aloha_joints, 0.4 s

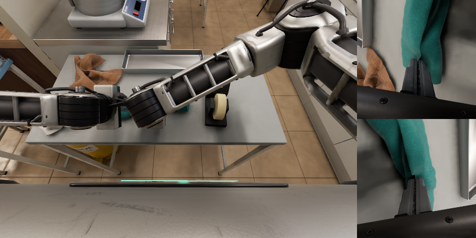R joints 81 0 -110 109 42 -90 28, 372 60 848, 58 0 -81, 81 0 58, 2. L joints 67 57 -103 139 21 -79 3, 369 183 845, 58 0 -81, -81 0 -58, 2. Torso joints 399. Base. Head 0 62. Camera 104 0 1252, 47 0 -88, 0 -100 0
[1.177, 0.999, -1.797, 2.419, 0.370, -1.375, 0.050, 0.02, 1.413, -0.004, -1.917, 1.910, 0.734, -1.575, 0.484, 0.02, 0.399, 0.000, 0.000, 0.000, 0.002, 1.083]

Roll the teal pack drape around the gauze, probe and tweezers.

[1.165, 1.000, -1.805, 2.423, 0.342, -1.378, 0.060, 0.03, 1.408, -0.008, -1.924, 1.913, 0.723, -1.581, 0.493, 0.03, 0.399, 0.000, 0.000, 0.000, 0.005, 1.081]
